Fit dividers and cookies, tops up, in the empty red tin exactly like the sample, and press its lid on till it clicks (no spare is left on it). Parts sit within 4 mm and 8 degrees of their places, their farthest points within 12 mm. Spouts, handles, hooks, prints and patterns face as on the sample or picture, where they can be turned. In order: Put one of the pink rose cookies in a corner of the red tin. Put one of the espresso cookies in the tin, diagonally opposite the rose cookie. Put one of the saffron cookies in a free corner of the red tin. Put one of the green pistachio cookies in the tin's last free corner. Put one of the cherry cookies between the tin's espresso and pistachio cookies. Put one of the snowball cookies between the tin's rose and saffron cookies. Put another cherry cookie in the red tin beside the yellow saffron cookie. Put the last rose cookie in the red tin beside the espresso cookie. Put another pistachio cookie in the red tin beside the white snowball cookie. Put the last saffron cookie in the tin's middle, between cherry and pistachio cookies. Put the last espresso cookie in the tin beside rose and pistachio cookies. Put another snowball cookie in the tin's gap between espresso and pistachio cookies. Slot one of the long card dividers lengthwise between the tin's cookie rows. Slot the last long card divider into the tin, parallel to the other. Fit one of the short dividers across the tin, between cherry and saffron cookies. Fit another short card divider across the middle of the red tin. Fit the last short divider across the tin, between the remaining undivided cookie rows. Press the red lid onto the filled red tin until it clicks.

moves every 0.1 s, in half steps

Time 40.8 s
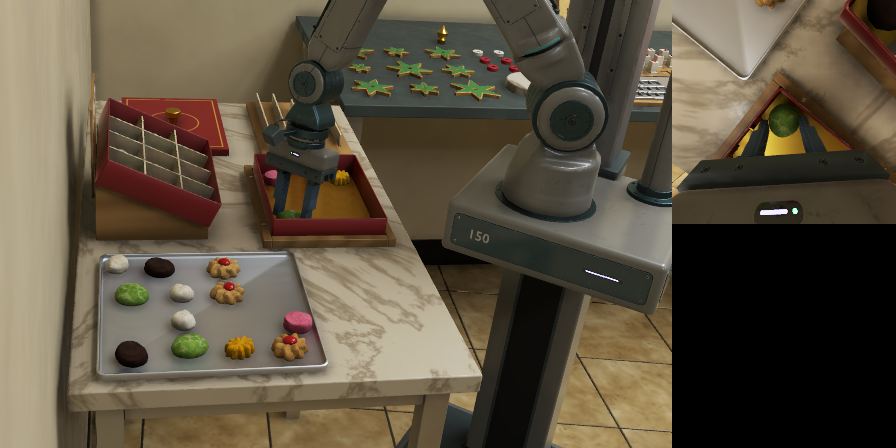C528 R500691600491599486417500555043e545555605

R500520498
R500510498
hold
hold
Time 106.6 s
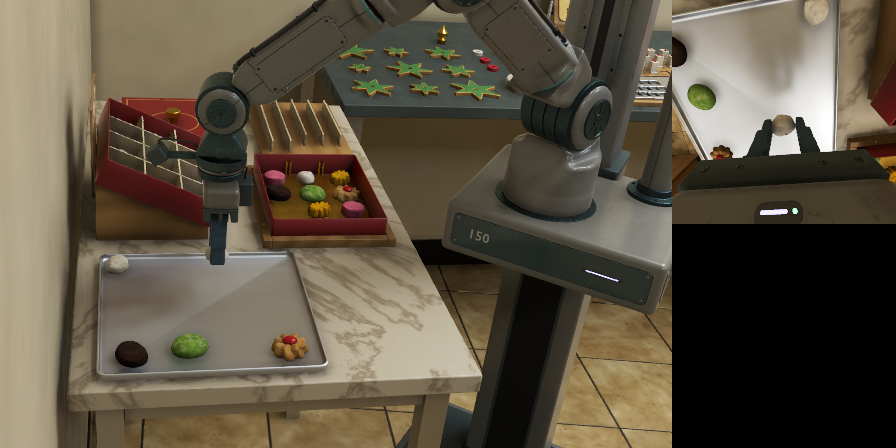C528 R475680552499600500485500599033e546568556

R536500607
R538500607
R538500607
R538500607
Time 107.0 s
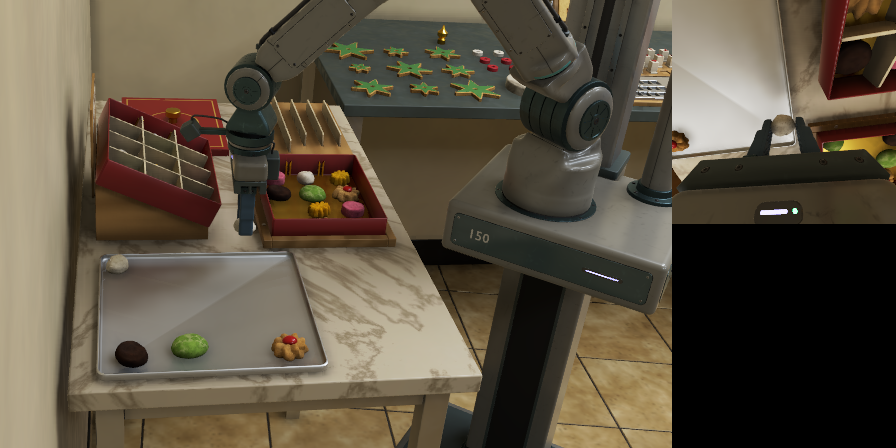C528 R483680575499600500485500599033e547561567

R536498607
R536498607e500480550
R536500607e500484550
R535500601e498488550
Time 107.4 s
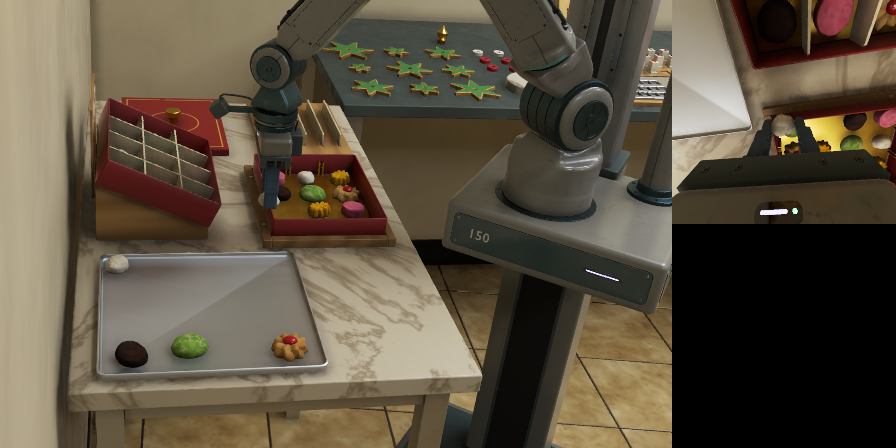C528 R491680598499600500485500599033e548556579

R531500591e498490548
R522500567e497494536
R513500542e499498522
R507500520500500500500e500500510
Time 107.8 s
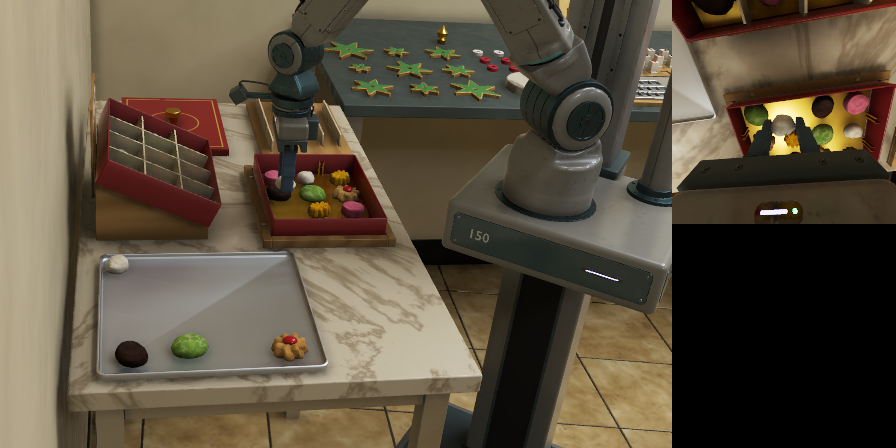C528 R496680613500600500485500599033e547554587

R502500508
hold
R500498500
hold
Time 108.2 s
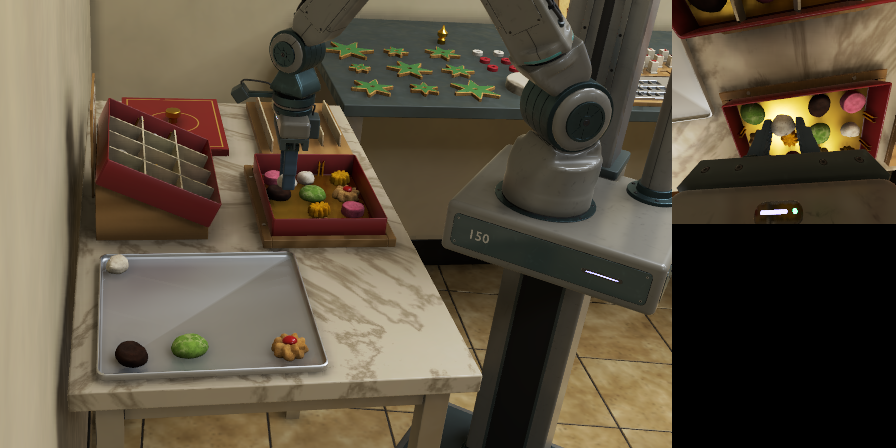C528 R496680614500600500485500599033e548554587

hold
hold
R498516502
R496534504
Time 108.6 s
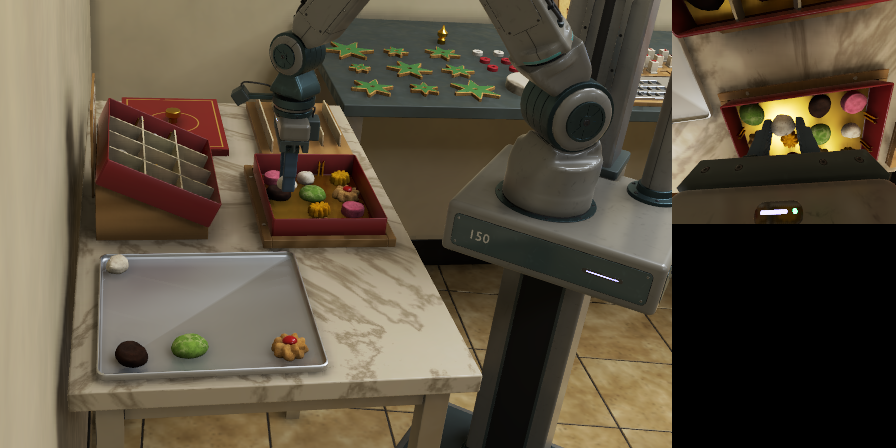C528 R496682614499600500485500599033e547555587

R496548504
R498552500
R502544500
R500532500
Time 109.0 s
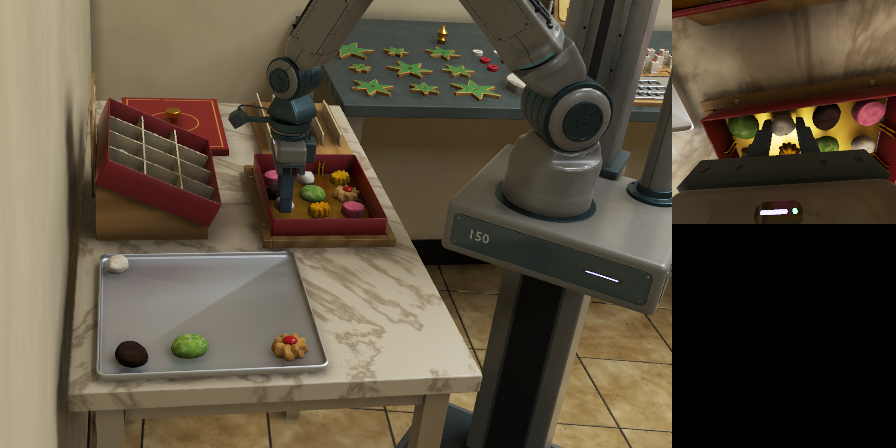C528 R496692614500600500485500599033e540560589

R500520500
R500510500
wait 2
R500500500
hold
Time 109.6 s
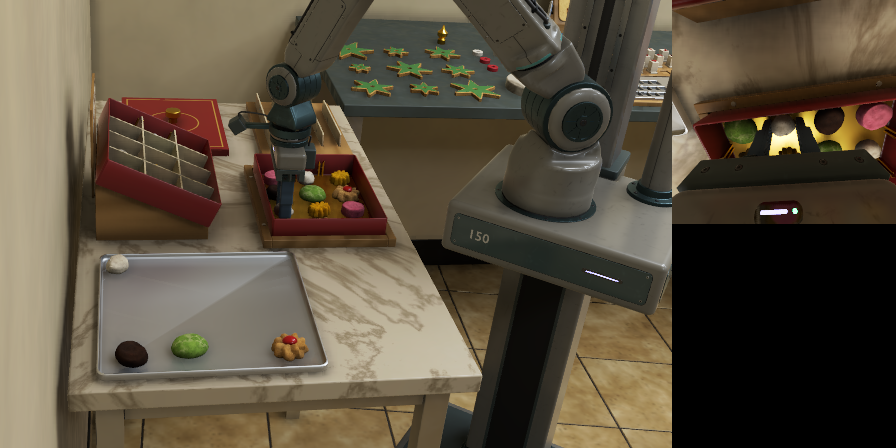C528 R496694614500600500485500599033e538562590

R500500500500500498507
hold
R500496500500500500500
R502482500
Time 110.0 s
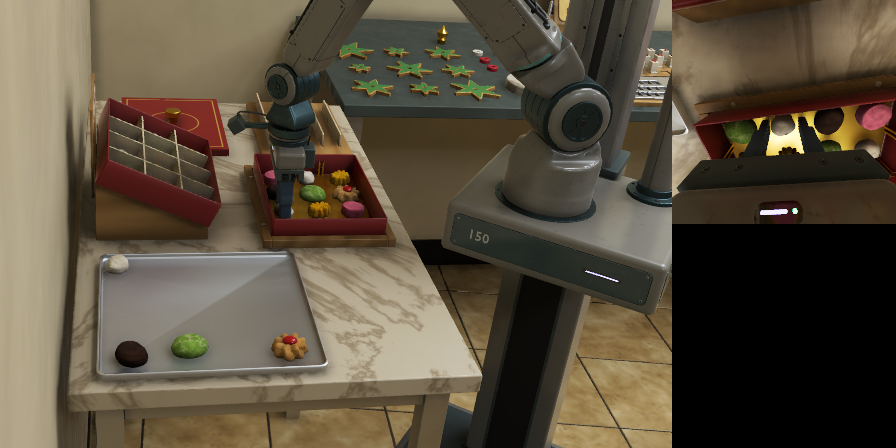C528 R496693615500600500485500599040e538562589

R500464500
R498438508500504500500
R495422522500510500500
R490436554500518500500
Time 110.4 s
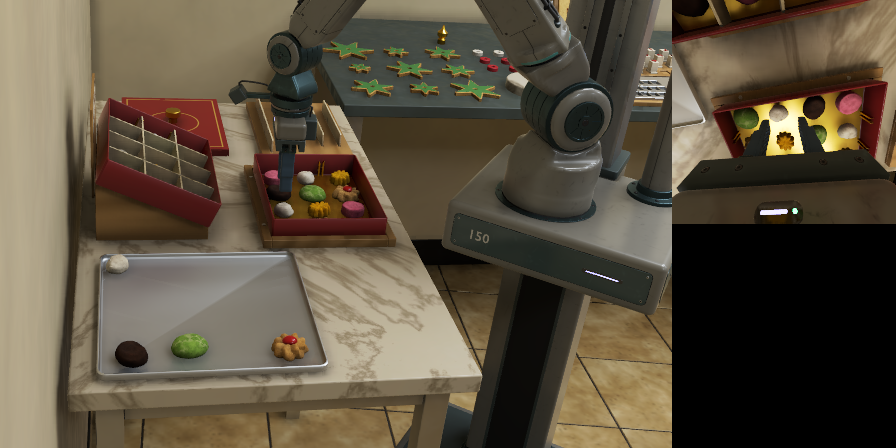C528 R495680618500600500490500600040e545556589

R485462585500526500500
R483486595500534500500
R485496587500536500497
R486498572500538500500
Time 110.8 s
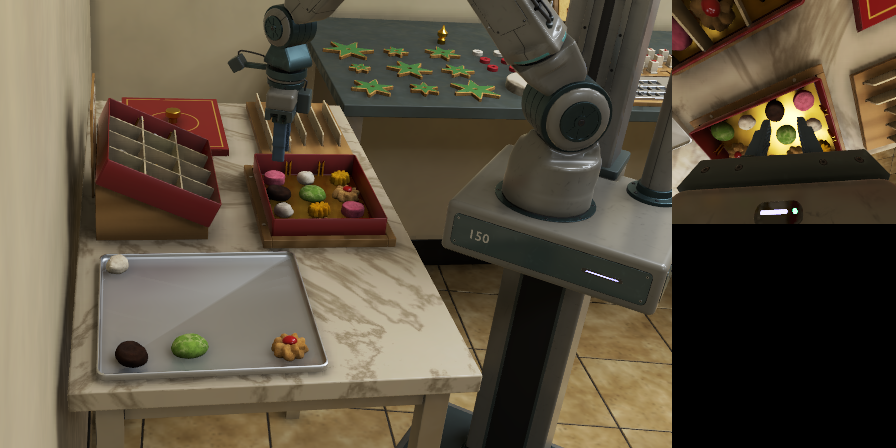C528 R492677637500600500515500599037e543557595

R488500564500538500497
R490500556502538500500
R490500552502536500497
R490500550500536500500
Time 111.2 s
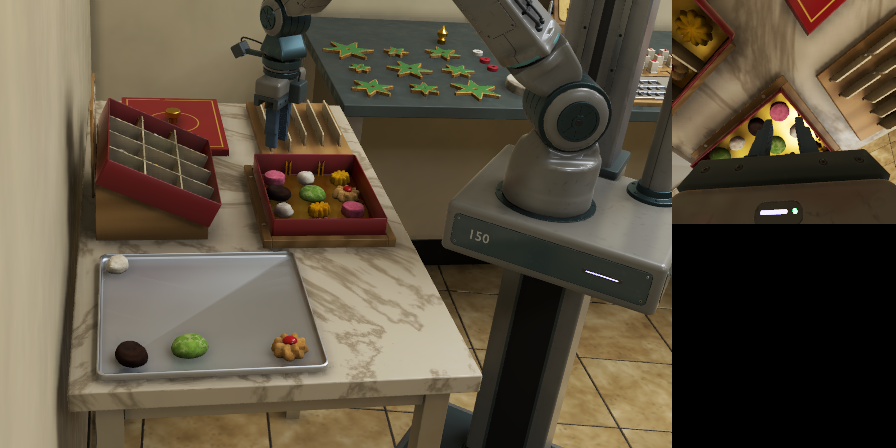C528 R490677649500600500542500591031e538561599

R492502550500538500497
R492500550500538500500e476524511
R492500546500536500497
R490500548500536500500
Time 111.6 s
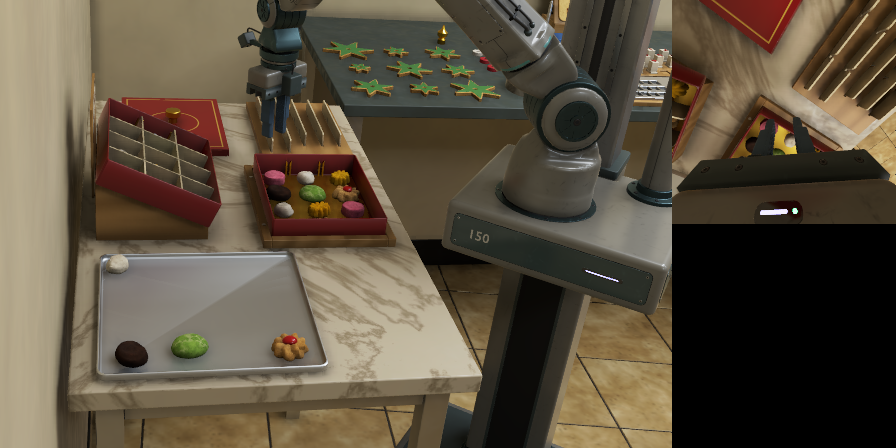C528 R488677659500600500565500576025e533566602

R490500550500538500497
R490500552500538500500
R490500554502538500497
R490498560502536502500
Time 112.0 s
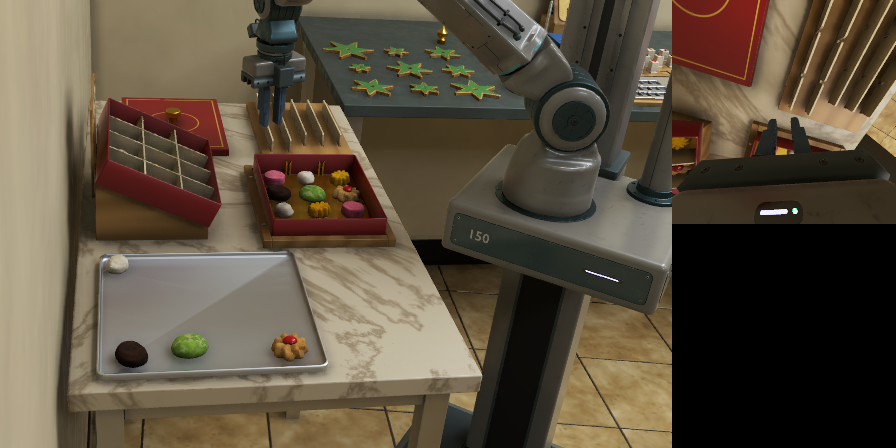C528 R486677671500600500584500554019e528572607

R488500566500536502500
R485500579500538500500
R483500589500536500500
R483500593500530500500
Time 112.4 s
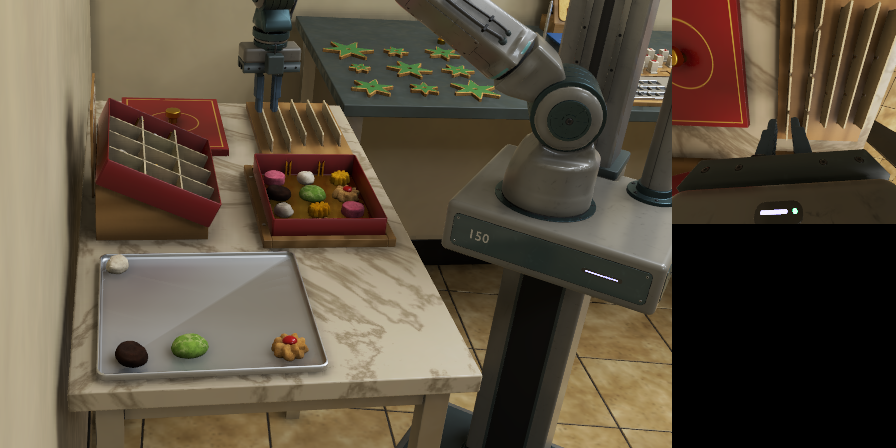C528 R483677689500600500595500530019e524580617

R485500589500524500500
R488500568500516502500
R491500542500508502500
R497498520
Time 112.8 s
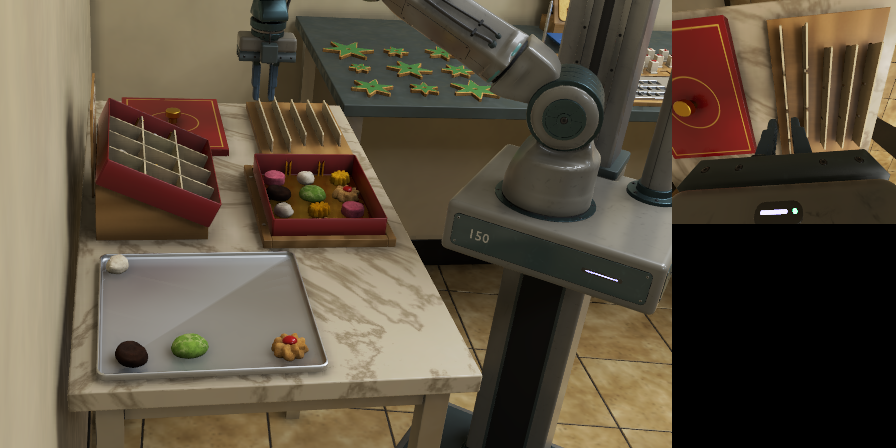C528 R481677701500600499598500520019e523589629

R498500508
hold
hold
hold
R504512500502500500500
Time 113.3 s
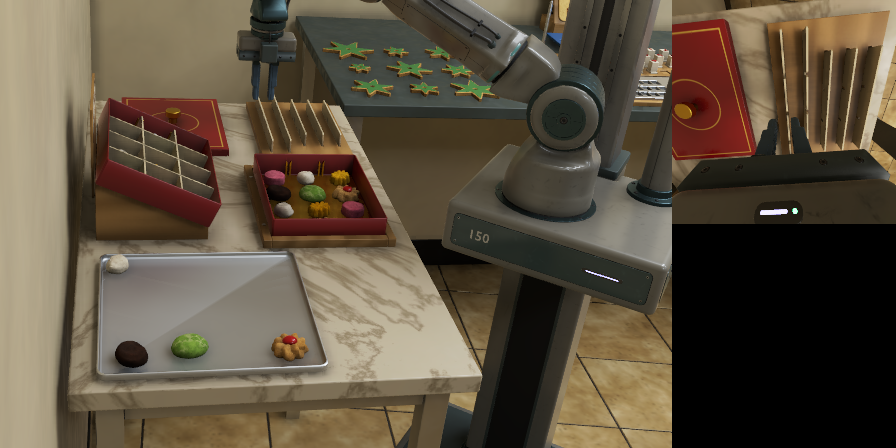C528 R481677702500600499598501520019e523589630

R506528504
R504542504
R504546504
R504542500e488526500
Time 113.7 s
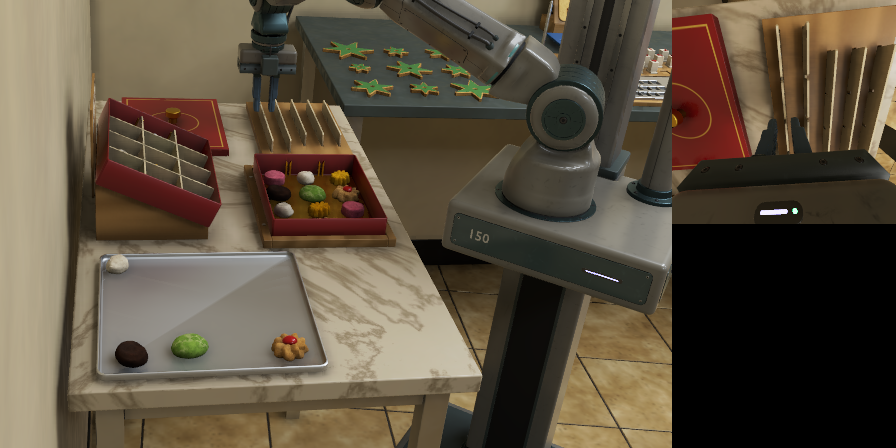C528 R482685703500600500598500520019e521593631

R502532500e490522498
R500518500e496510500
hold
R500498500
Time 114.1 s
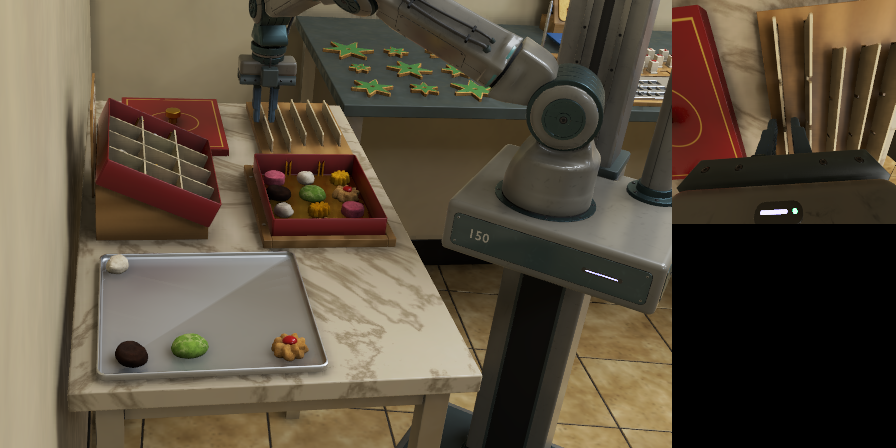C528 R482689703500600500598500520019e520595631

R500498498500500500492
hold
hold
hold
hold
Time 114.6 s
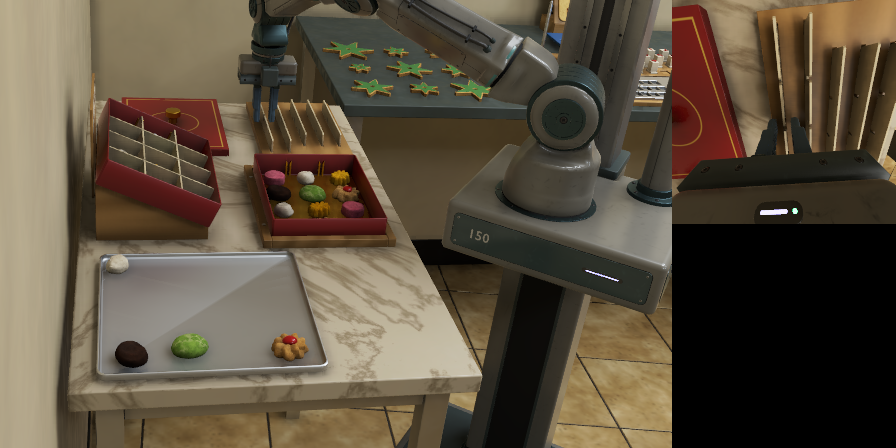C528 R482689703500600500598500520011e520595631

R500500500500500500496
hold
R500500500500500500497
hold
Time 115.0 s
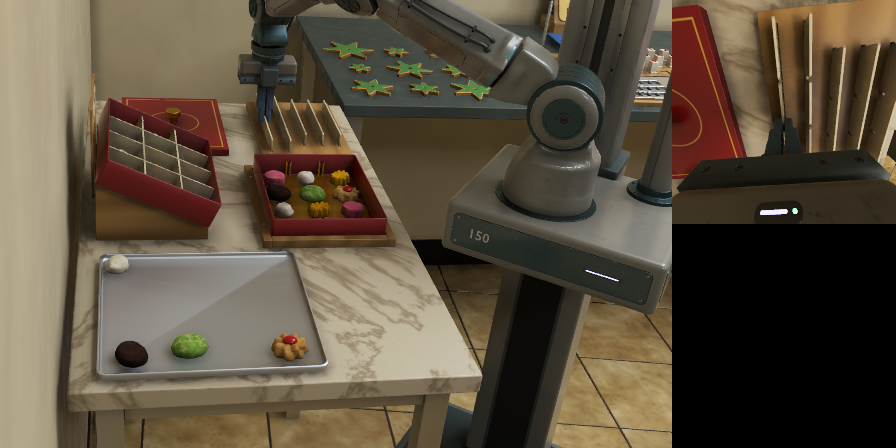C528 R482689703500600500598500520002e520595631

hold
R500484500
R500462498
R502436490
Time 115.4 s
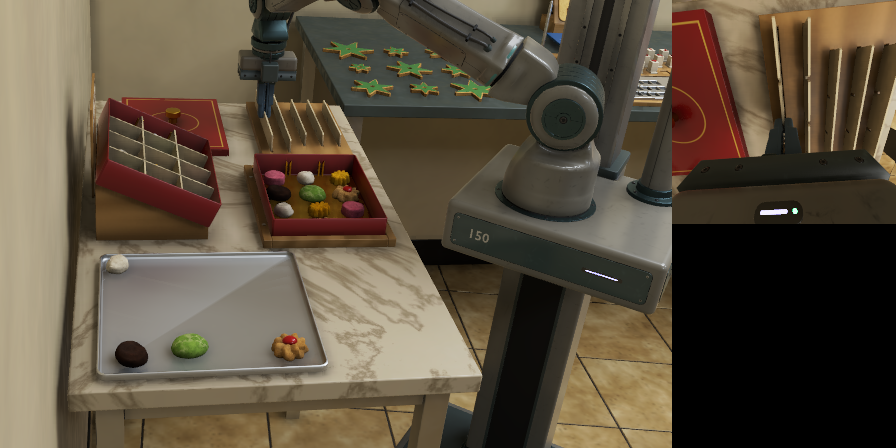C528 R482685703500600500598500520002e521593630

R507422478
R514428449
R523448419
R527472401
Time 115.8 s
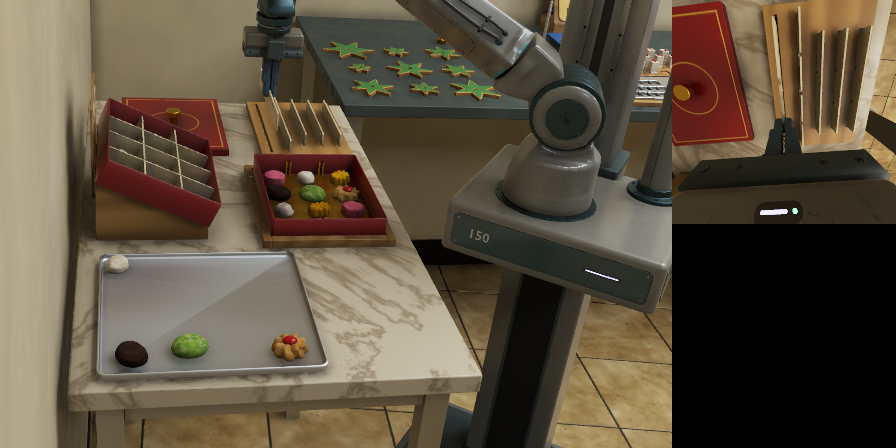C528 R484671692499600500598501520002e525580620

R531490395
R531500395
R531500395e527460421
R531498395
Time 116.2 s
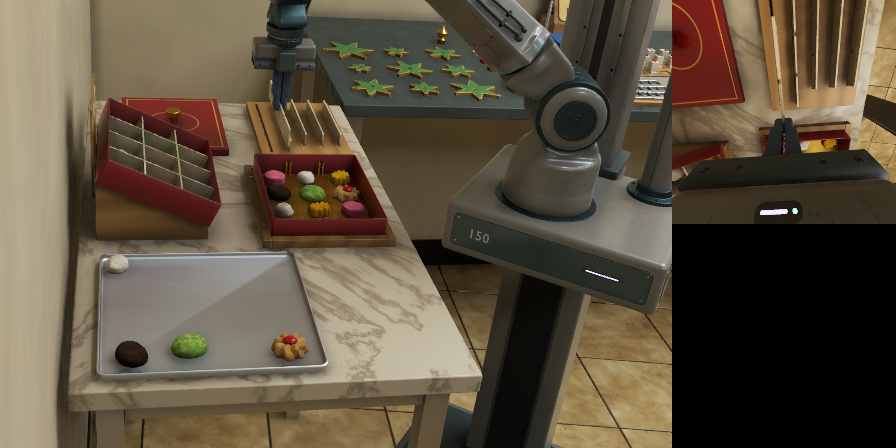C528 R491670670499600500598501520002e530569603

R528500393
R529500395
R529500395
R529500401
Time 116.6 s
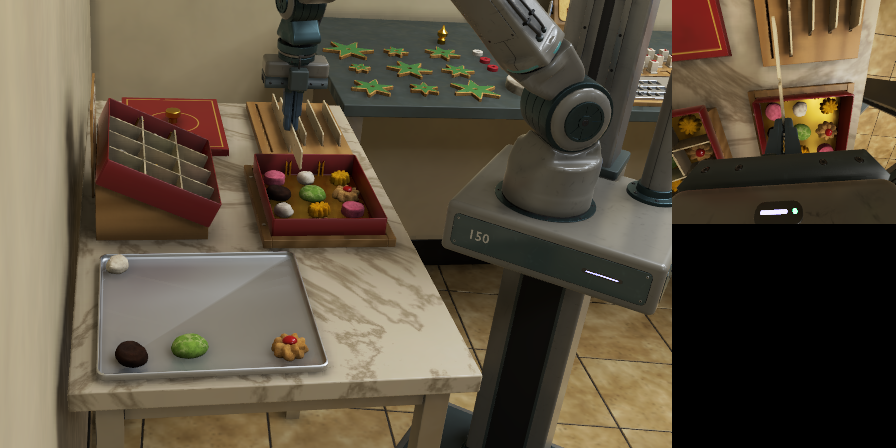C528 R497670647499600500598501520002e540561588

R527500411
R518500435
R511500460
R505500482
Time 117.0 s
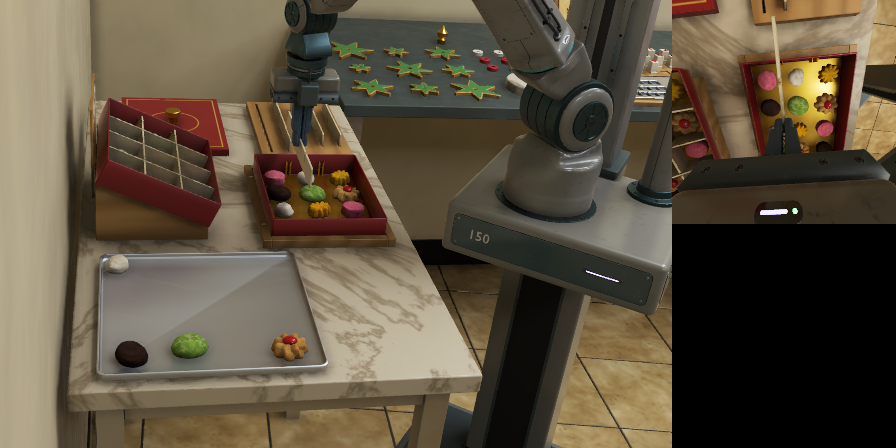C528 R501670632499600500598500520002e547557580

R502500494
R500498498
hold
hold
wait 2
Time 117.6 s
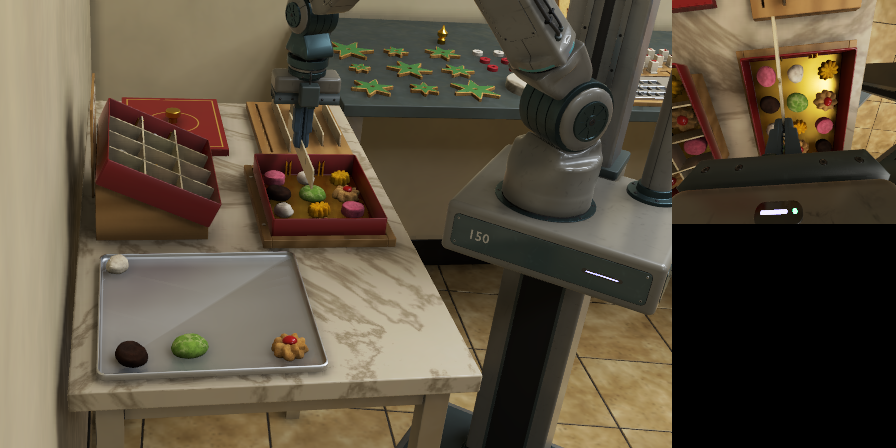C528 R501670631500600500598500520002e547556580

R503510484502500500500
R507520466506500500500
R507528462506500502500
R505532470504500502500
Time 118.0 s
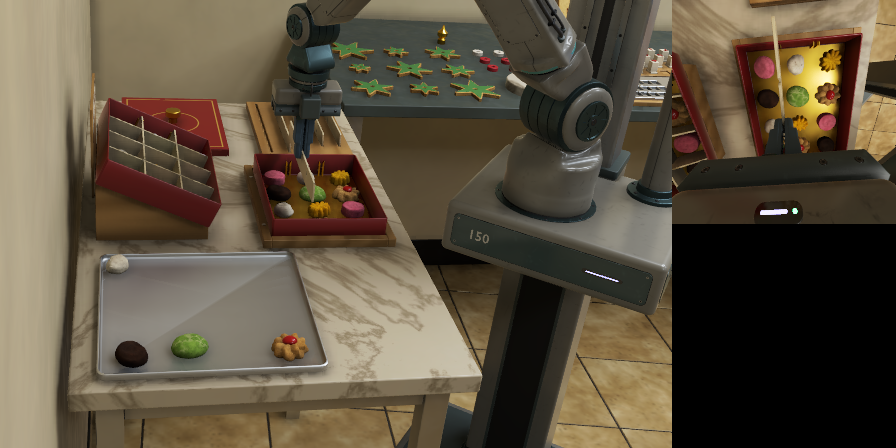C528 R502673626499600503598500520002e548557576

R504528486
R502522496
R502514496
R502510494
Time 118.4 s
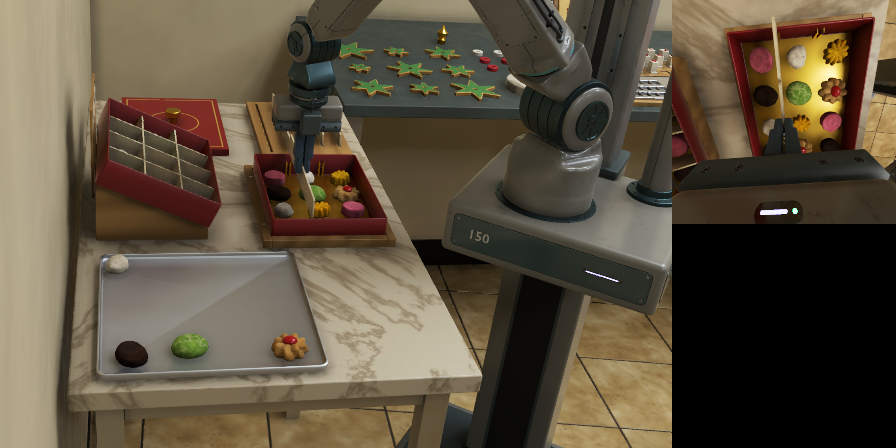C528 R502679624499600504598500520002e546559575

R500512496
R500520500498500498500
R500528502494500498500
R498534504494500498500
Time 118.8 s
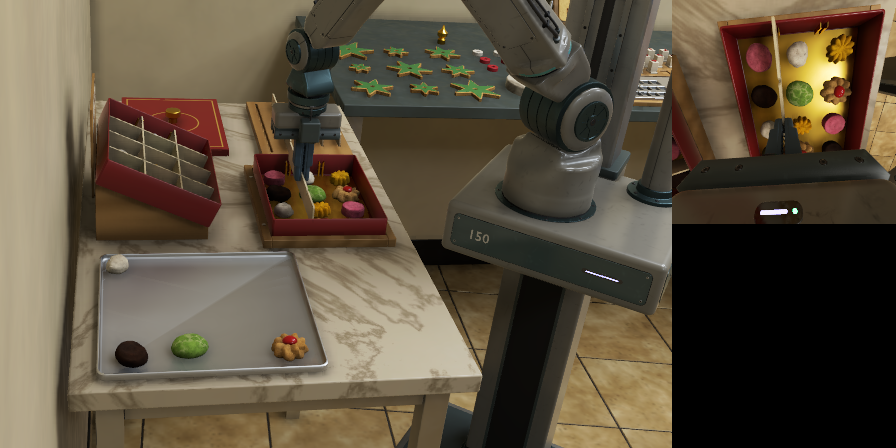C528 R502683623500600502598500520002e543561576

R500536504496500500500
R500534502e476520505
R500520500
hold
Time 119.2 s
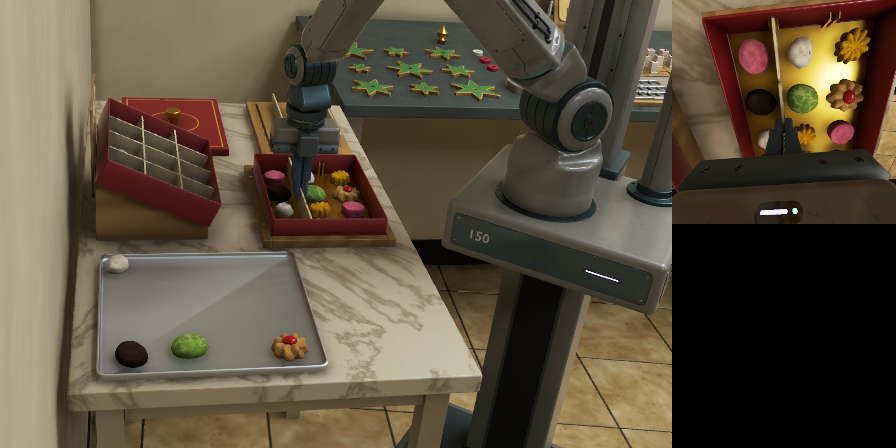C528 R502689624500600500598500520002e538564578

hold
R500500500500500500516
R500498500
R500482500
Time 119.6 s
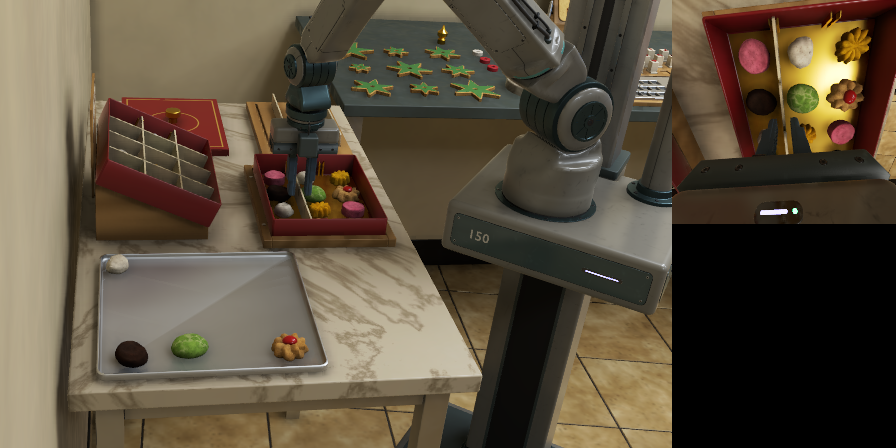C528 R502689624500600500598500520018e538564578

R500464504
R497450526
R492446554
R487460582
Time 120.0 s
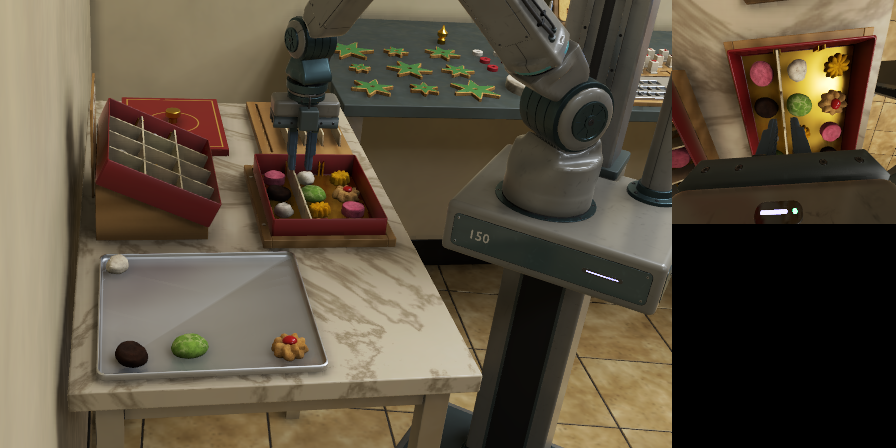C528 R501678632500600500598500520018e542560580

R483480601
R482496611
R482500613
R482500611
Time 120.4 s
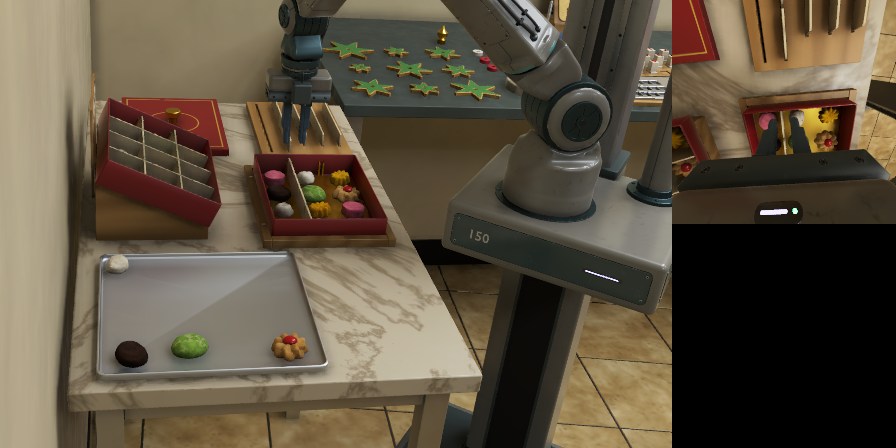C528 R497677655500600500598500520018e535564593

R482500609
R482500609
R482500611
R482500611e472546575
